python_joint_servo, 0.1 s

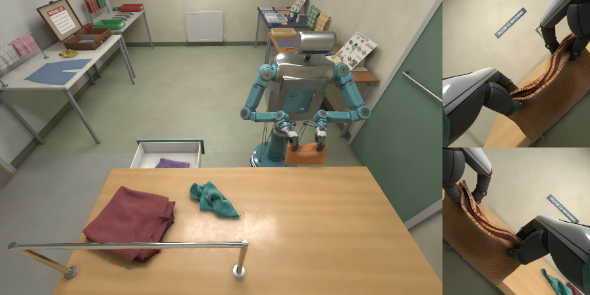R joints 18 22 -38 126 -20 -58 42, 515 -99 908, 59 11 -80, 79 15 60, 7, tips 16 35 124, 20 56 125, 4 56 125. L joints 55 31 -82 122 -21 -79 80, 513 49 908, 59 -10 -80, -79 13 -60, 6, tips 16 -37 124, 21 -58 125, 4 -59 125. Torso joints 278. Base. Camera 1357 -525 1793, -70 -1 -72, -1 100 -1
right.servo_j([0.314, 0.391, -0.656, 2.197, -0.344, -1.006, 0.731])
right.gripper.move(0.007)
right.move_thumb(0.016, 0.035, 0.124)
right.move_index(0.020, 0.056, 0.125)
right.move_middle(0.004, 0.056, 0.125)
left.servo_j([0.963, 0.544, -1.423, 2.125, -0.372, -1.372, 1.401])
left.gripper.move(0.006)
left.move_thumb(0.016, -0.037, 0.124)
left.move_index(0.021, -0.058, 0.125)
left.move_middle(0.004, -0.059, 0.125)
torso.move(0.278)
base.move(0.000, 0.000, 0.000)

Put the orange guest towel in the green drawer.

right.servo_j([0.384, 0.368, -0.662, 2.255, -0.227, -1.211, 0.662])
right.gripper.move(0.000)
right.move_thumb(0.017, 0.054, 0.117)
right.move_index(0.020, 0.044, 0.120)
right.move_middle(0.004, 0.050, 0.122)
left.servo_j([1.020, 0.540, -1.389, 2.189, -0.185, -1.467, 1.340])
left.gripper.move(0.000)
left.move_thumb(0.017, -0.055, 0.116)
left.move_index(0.021, -0.045, 0.120)
left.move_middle(0.004, -0.053, 0.122)
